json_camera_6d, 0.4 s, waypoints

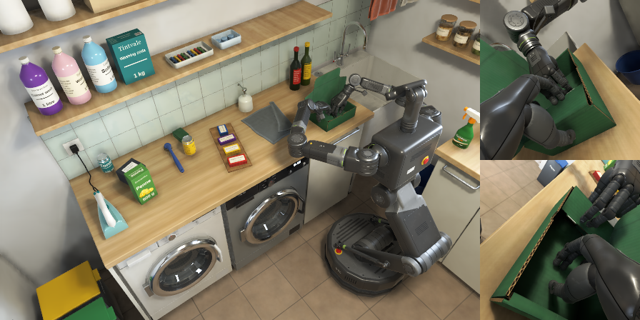R 603 -288 2147, 3 65 76, -82 45 -35, 25, tips 15 27 124, 23 67 125, 6 67 125, -10 40 66, -22 39 60. L 494 -257 2059, 25 48 84, -75 64 -14, 53, tips 15 -11 125, 23 -80 125, 6 -79 124, -10 -41 62, -22 -40 56. Base. Camera 1401, -8 -69 -72
{"right": {"position": [0.603, -0.288, 2.147], "rotation": [0.568, 0.611, -0.551, -0.822, 0.449, -0.350], "gripper": 0.025, "thumb": [0.015, 0.027, 0.124], "index": [0.023, 0.067, 0.125], "middle": [0.006, 0.067, 0.125], "ring": [-0.010, 0.040, 0.066], "little": [-0.022, 0.039, 0.060]}, "left": {"position": [0.494, -0.257, 2.059], "rotation": [0.610, 0.595, -0.523, -0.752, 0.644, -0.143], "gripper": 0.053, "thumb": [0.015, -0.011, 0.125], "index": [0.023, -0.080, 0.125], "middle": [0.006, -0.079, 0.124], "ring": [-0.010, -0.041, 0.062], "little": [-0.022, -0.040, 0.056]}, "base": [0.000, 0.000, 0.000]}

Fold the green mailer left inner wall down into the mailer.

{"right": {"position": [0.604, -0.282, 2.154], "rotation": [0.570, 0.608, -0.553, -0.821, 0.459, -0.340], "gripper": 0.031, "thumb": [0.015, 0.027, 0.124], "index": [0.025, 0.079, 0.128], "middle": [0.006, 0.067, 0.125], "ring": [-0.010, 0.040, 0.066], "little": [-0.022, 0.039, 0.060]}, "left": {"position": [0.492, -0.254, 2.061], "rotation": [0.608, 0.595, -0.525, -0.750, 0.647, -0.136], "gripper": 0.035, "thumb": [0.015, -0.020, 0.124], "index": [0.023, -0.074, 0.124], "middle": [0.006, -0.076, 0.124], "ring": [-0.010, -0.041, 0.062], "little": [-0.021, -0.040, 0.056]}, "base": [0.000, 0.000, 0.000]}
